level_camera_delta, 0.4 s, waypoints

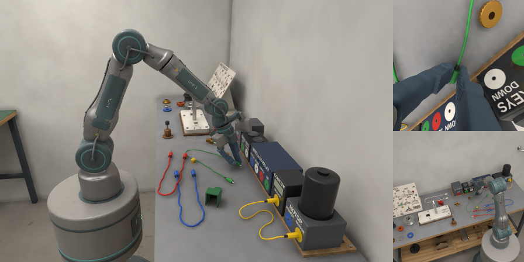R 167 557 977, 37 93 -3, 79 -30 54, 11. Base. Camera 586, 0 40 92, 100 0 0

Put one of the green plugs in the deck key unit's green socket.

R483383589500471500496 B500500500
